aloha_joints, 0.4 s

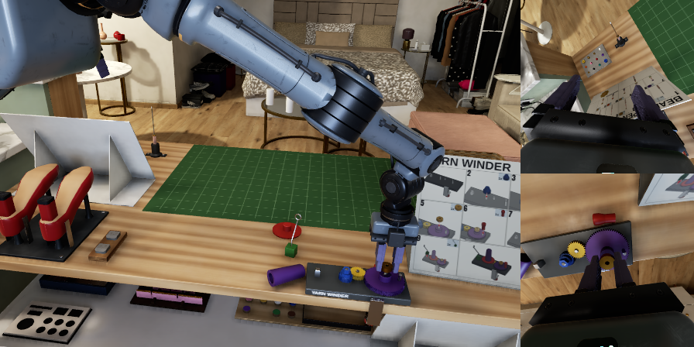R joints 25 56 -40 48 -62 -16 -133, 380 -608 72, 0 0 -100, 28 -96 0, 26. L joints 14 22 -9 121 20 -104 144, 532 336 411, 51 24 -83, -34 -83 -45, 94. Torso joints 628. Base. Camera -446 -650 661, 83 36 -43, 41 -91 2
[0.248, 0.388, -0.164, 2.113, 0.355, -1.809, 2.518, 1.00, 0.428, 0.981, -0.691, 0.838, -1.075, -0.276, -2.329, 0.28, 0.628, 0.000, 0.000, 0.000]

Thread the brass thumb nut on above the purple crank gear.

[0.248, 0.389, -0.165, 2.113, 0.354, -1.809, 2.518, 1.00, 0.438, 0.965, -0.702, 0.805, -1.062, -0.273, -2.348, 0.00, 0.628, 0.000, 0.000, 0.000]
